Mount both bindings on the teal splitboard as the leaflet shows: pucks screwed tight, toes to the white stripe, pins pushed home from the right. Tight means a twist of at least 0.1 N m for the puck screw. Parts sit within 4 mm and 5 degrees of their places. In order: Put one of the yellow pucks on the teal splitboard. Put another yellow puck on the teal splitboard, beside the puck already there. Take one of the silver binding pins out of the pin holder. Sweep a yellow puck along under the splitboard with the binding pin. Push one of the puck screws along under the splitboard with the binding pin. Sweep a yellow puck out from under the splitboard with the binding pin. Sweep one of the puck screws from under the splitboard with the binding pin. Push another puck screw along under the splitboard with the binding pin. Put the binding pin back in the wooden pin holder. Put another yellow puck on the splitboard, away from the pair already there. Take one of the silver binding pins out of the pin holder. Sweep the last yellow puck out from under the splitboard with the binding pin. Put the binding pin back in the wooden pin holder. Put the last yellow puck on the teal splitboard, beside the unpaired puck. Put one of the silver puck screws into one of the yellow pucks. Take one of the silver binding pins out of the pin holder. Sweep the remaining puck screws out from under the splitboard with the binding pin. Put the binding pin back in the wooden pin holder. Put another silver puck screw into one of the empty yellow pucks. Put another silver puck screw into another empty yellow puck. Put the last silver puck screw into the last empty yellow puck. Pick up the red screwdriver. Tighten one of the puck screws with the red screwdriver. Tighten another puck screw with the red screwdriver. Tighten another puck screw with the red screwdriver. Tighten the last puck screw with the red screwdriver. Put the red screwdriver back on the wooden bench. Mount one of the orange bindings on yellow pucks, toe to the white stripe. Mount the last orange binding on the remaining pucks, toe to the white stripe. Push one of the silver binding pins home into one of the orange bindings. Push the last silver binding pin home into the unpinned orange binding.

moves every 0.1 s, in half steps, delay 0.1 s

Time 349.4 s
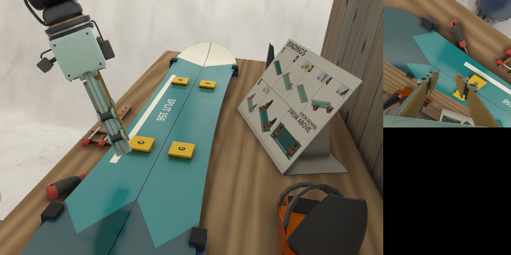C527 R463595425537593495478514596056e377416455

R438520472522472501500
R437518474516462499500
R439516474515460492500
R441516474516460488500
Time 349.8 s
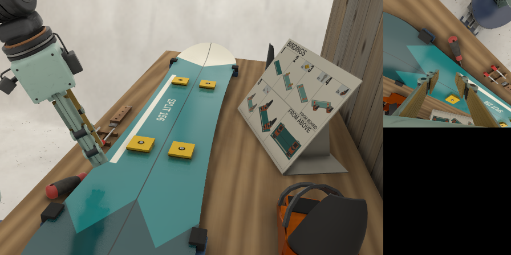C527 R450599419536592517461499592056e374418440

R442518473518462487500
R441518474519462483500
R441518474520464479500
R449514478518470477500
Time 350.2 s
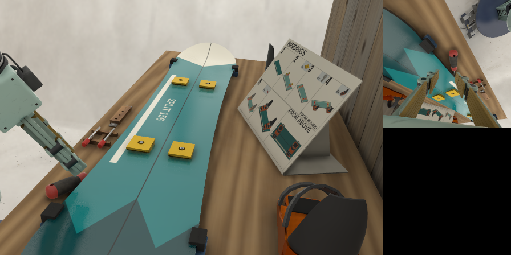C527 R437602414539584538436495577056e372424420

R456512481514478478500
R469508489511486483500
R483506493507492491500
hold
